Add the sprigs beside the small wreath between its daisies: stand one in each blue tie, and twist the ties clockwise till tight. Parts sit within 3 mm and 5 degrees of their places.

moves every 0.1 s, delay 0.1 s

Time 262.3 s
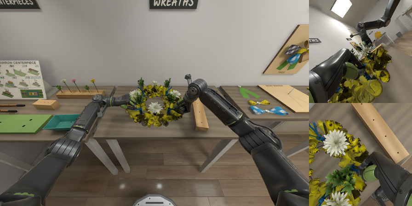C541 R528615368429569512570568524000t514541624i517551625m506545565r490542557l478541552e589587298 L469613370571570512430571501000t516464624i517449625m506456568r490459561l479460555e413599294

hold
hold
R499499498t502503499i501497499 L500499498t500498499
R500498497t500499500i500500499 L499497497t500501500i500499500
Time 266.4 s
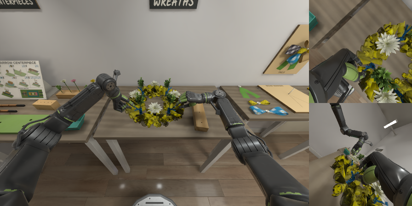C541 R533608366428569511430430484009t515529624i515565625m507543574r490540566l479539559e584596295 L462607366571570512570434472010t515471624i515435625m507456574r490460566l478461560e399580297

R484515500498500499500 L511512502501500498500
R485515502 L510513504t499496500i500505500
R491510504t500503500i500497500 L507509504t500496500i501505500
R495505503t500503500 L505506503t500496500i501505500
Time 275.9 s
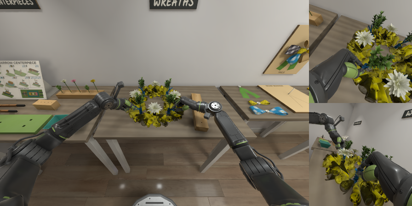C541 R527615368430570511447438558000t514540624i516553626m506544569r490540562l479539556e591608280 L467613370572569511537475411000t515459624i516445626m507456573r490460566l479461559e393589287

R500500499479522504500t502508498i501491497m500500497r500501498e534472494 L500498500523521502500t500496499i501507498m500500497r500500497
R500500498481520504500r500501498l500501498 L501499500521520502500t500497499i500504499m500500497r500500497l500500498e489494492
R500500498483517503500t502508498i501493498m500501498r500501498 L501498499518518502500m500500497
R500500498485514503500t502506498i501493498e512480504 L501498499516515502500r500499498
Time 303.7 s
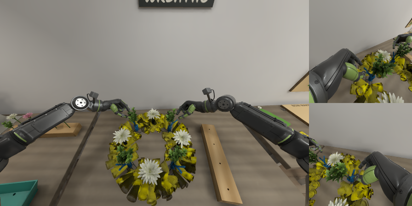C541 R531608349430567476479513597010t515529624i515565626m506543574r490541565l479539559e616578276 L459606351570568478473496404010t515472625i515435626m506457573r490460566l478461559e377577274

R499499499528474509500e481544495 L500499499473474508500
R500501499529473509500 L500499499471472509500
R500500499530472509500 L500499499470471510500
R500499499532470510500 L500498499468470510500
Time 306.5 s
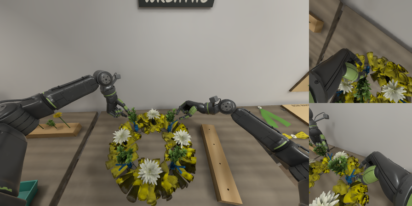C541 R531608348429567478469499595010t515529624i515565626m506543574r490540566l479539559e614587272 L458606350570567477567426489011t515472625i515435626m506457574r490460566l478461559e393559298

R499499499470528491500
R500499499469529491500
R500499499466532490500
R500498499470529491500e484487528
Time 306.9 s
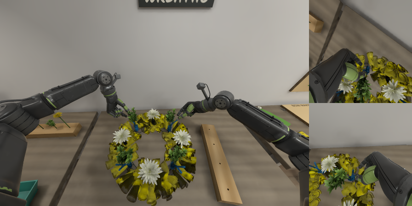C541 R531608348429567478513544589010t515529624i515565626m506543574r490540566l479539559e614580278 L458606350570567477567427489011t515472625i515435626m506457574r490460566l478461559e393559298

R500498499483517495500
hold
hold
hold
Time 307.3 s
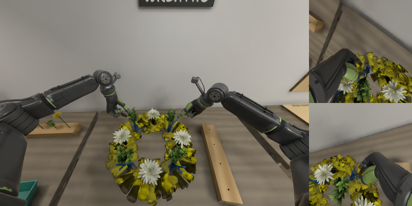C541 R532608348429567478535560572010t515529624i515565626m506543574r490540566l479539559e610576285 L459606350570567477567426489011t515472625i515435626m506457574r490460566l478461559e394558298

R499499499
hold
hold
R492504498501500500500t500504500i500495500 L507506499501501499500t500495500i501505500
R485510496503500500500t500505500i500493500 L513512499t500494500i501506500
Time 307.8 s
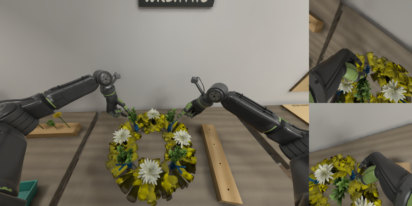C541 R531608348429567478534560572010t515529624i515565626m506543574r490540566l479539559e610576285 L458606350570567477567426489011t515472625i515435626m506457574r490460566l478461559e393558298

R486511494t500505500i501493500 L512513496t500494500i501506500
R491509494501500501500t500505500i501493500 L507510494500500499500t500494500i501506500
R494505495501500501500t500505500i501493500 L505506494t499494500i500506500
R497503496t500505500i501493499 L503503496t499494500i500506500
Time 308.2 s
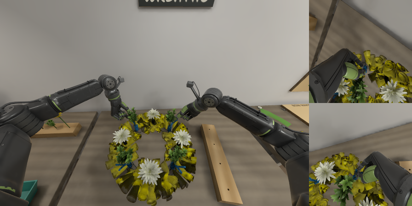C541 R526612346429567480534558574001t515534624i516557626m506543574r490540566l479539559e608579286 L463611349571566477566426488001t515465625i516442626m506456574r490460566l478461559e395561299

R499501497t500505500i500496499 Lt500494499i500506499
R500500498498502499500t500505500i500499500 L500499498503502499500t501497499
R499499498485514496500t500502499i500496499 L500499499516514495500t501494497i501507497m500500497r500500497l501500498
R499499499470527492500t500504498i501493498m500500498r500501498l500501498 L500500500529528491500t501497498i501504498
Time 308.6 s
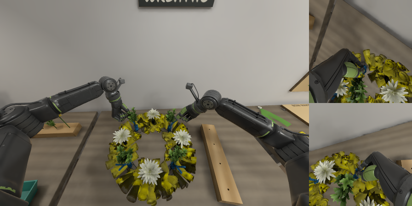C541 R525613345428567480535559573000t515539625i516553626m506543574r490540566l479539559e608579286 L464612348571566477565425486000t515459624i516448626m506456574r490460566l478461559e394562298

R499499499464534490500t500504498m500500497r500500497l501500497 L499499500535534489500t501496499i501505499m500500497r500500497l501500497
R498498499465533490500t501507498i501493498m500500497l501500497 L499499500537534488500m500500497r500500497e472510469
R499498499478520494500i501493497m500500497r500500497l501501497 L500499499537534487500m500500497r500499498l500499498
R499498499492507498500t502507498i502492497m500500497r500500497l500500498 L501499499536534488500r500499498
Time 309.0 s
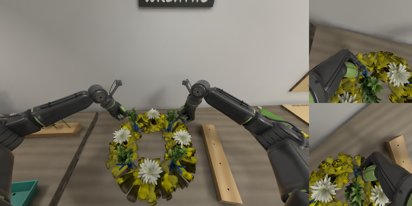C541 R526614345429567481565574517000t514540624i517550625m506543571r490540563l479539557e597577297 L464613349571567477533439428000t515458624i517449626m506456571r490460563l479461557e383566287

R500499498m500500497l500500498 L501499499533530490500t500494498i500505498m500500498l500499499
Rt502506498i501492497m500500497r500501497l500501498 L501499499529526490500t500493498i501506498r500499498l500499498e494521483
Rm500500497 L501499500526524491500t500492497i501508497m500499498e501532486
Rt501504499i500494498m500501498 L501500500526524491500t501490497i502509497m500499498r500499498l500499498e509542489
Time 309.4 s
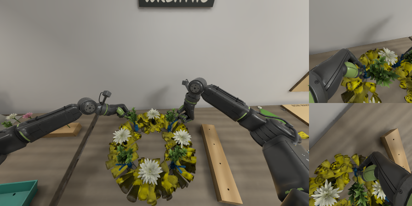C541 R525613345429567480567574508000t514541624i518551625m506543567r490540560l479540554e595576299 L464612349571567477485482403000t515459624i517449625m506456568r490459561l479460555e377573277

Rm500501500r499501500 L501500499526525491500m500499498r500499498e517548492
Rm500500501l500500501 L501500499528527491500m500500498l500500499e528553497
Rm500500502r500500501 L501500499531530489500e538551505
Rr500500501 L501500499533533488500
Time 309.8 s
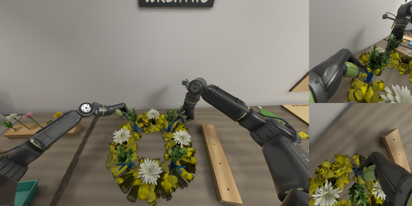C541 R525614345429567480567574508000t514540624i517551626m506544566r490541559l479541553e595576299 L464612349570567478450524416000t516461625i518451625m506455565r490458558l478459553e384593273

L501500499535534487500t499495499i499500500m500501502r500500501l501501501
L501499499536535487500i499501500m500501505r500501504l501501503
L502499498537536488500t499492498i500505498m500501506r500501505l501501504
L503497498531530489500t500490497i502510496m500500502r500500502l500500501e532483538
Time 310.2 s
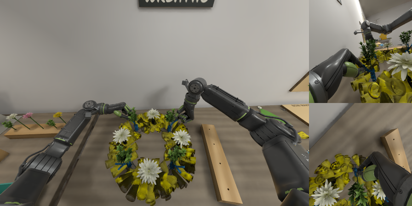C541 R525614345429567480567574508000t513540624i517551626m506544568r490541560l478541554e595576299 L464612349571567478430565472000t516459625i517448626m506456567r490458559l479460554e400602283

L502497498517517494500i501508497m500499498r499499498l500499499
L501497497505506498500m500500497l500500498
Lt500492498i501507498m500500497r500500497l500499498
Lt500493498i501507498m500500498
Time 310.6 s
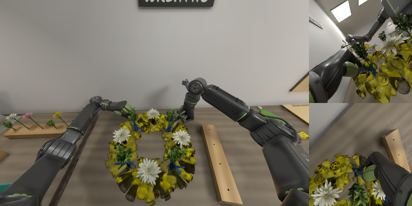C541 R525614345429567480567574508000t514541624i517551625m506544568r490541560l478541554e595576298 L464612349571567478434574512000t515458625i517449625m506456568r490458560l479459555e408598292

Lt500492498r500500499l500500499
Lt501490497i501509497m500500501r500500501l501501501
Rt502504499 Lt501492498i501507498m500500501r500500501l501501500
R500498499t502501499i501497499m500500502r500500501l500499501 L501498499t501495498i501503499m500500502r500500501l501500501
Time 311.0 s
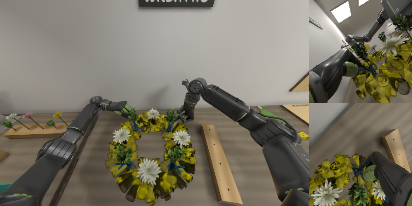C541 R525614345429567480567574508000t513540624i517551626m506544568r490541560l478541554e595576299 L464612349571566477434575512000t515459625i517450625m506456566r490458559l479460554e408598292

R501497500t502495500i500505500m500500504r500500502l500500502 L500497500t501503499i499494501m500500504r500500502l500501503
R504494503t502490500i499512500m500500506r500500504l500500502 L497494503t500510499i498485501m500500506r500500504l500501504
R507490505t501489500i498515500l500500502 L494490505t500511499i497484501m500500506l500501503
R512486505i498510500m500500503 L489485506i498486500l500500502
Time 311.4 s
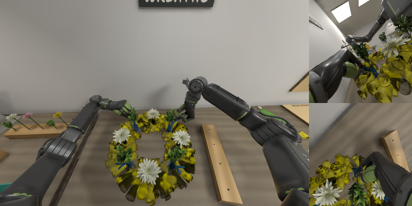C541 R526612346429567480567574508001t515534624i516558625m506544572r490541563l478540556e595576299 L463610350571566477434575512000t515465625i516443626m506456572r490459562l479461557e409597293

R516483505501499500500r500500502l500500502 L484483505499499501500i499495499r500500502l500500502
R513487503513488503500 L487487503488489504500
R505494501528475508500e526502479 L495495501473475509500
R501499498535468510500r500499501l501499501 L499499499465467512500r500501501
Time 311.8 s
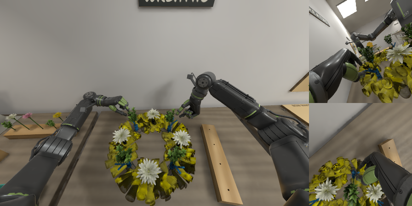C541 R532607348429567480562574526010t515529624i515565625m506544574r490541565l478540558e599573297 L458605352571567477431572494010t515471624i515436625m506456574r490459565l478461559e405594293

R500499498537466509500 L500499498464465512500e461501463
R500498500537466509500 L500499498464466511500
R500499500536466510500 L500500500465466511500e465477477
R500500500534468509500 L501500500468468510500r500500501e466462486
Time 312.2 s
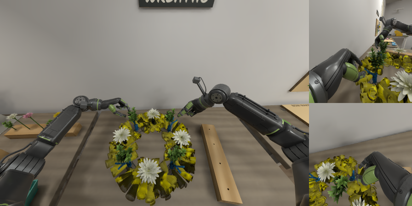C541 R531607349429567480523549584011t515528624i515565625m506544574r490540566l479539559e611577284 L458605352571567476441537428010t515471624i515436625m506456574r490459565l478461559e389595278

R501499500531472508500 L500498499470471509500e472453495
R501499500529474508500 L498499499471472509500
R500499500528474508500 L499499499472473509500
R500500500528474508500e489529494 L500499499473474509500
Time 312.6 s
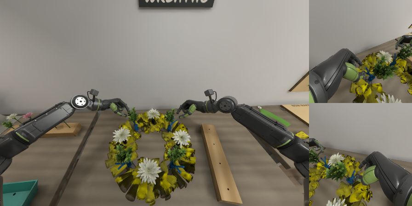C541 R531607349429567480478506597011t515528624i515565625m506544574r490540566l479539559e616582274 L458606352571567477477491403010t515471624i515436625m506456574r490459566l478461559e377578275

R500500500528474507500e480539498 L500499499472474509500
R500500499529473507500 L500499499471473509500
R499499499530472508500 L500499499470472509500e513485523
R499498499533469509500 L500498499468469510500
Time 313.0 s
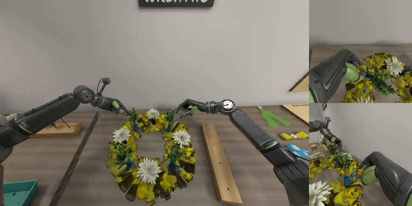C541 R531606349429567480444463575011t515528624i515565625m506544574r490540566l479539559e609595273 L458606352571566477518451415010t515471624i515436625m506456574r490459566l478461559e379571281

R499499499536467509500 L500498499465467512500
R499499499538466509500 L501498498464466512500
R499499499536467509500 L501499498465468511500e531482531
R500498498523478506500 L501499498477479507500
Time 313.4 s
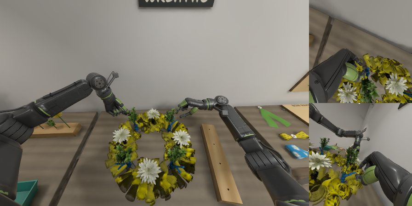C541 R531606349428567481431429512011t515528624i515565625m506544574r490540566l479539559e594601284 L458606352571567478560426469010t515471624i515436625m506456574r490459566l478461559e389565293

R500498498509491501500 L500498498491492503500
R500499497
L501498498
hold
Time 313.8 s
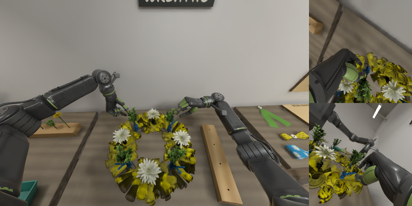C541 R531606349429567480433426492011t515528624i515565625m506544574r490540566l479539559e589598291 L458606351571567477566426488010t515471624i515436625m506456574r490459566l478461559e394561298

hold
hold
hold
R491508494t500504500i501495500 L508507497501502500500t500495500i500504500
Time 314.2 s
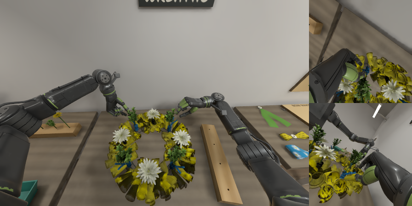C541 R531606349429567480433426493011t515528624i515565625m506544574r490540566l479539559e589598291 L458606352571567477566426488010t515471624i515436625m506456574r490459566l478461559e394561298

R484517490499501500500 L515515496502504499500
R486517490i501495500 L514515495503504499500i500504500
R491511492t499503500i500495500 L509509493504504499500t500496500i500505500
R494506494500500500500i500495500 L505506494504503499500t500496500
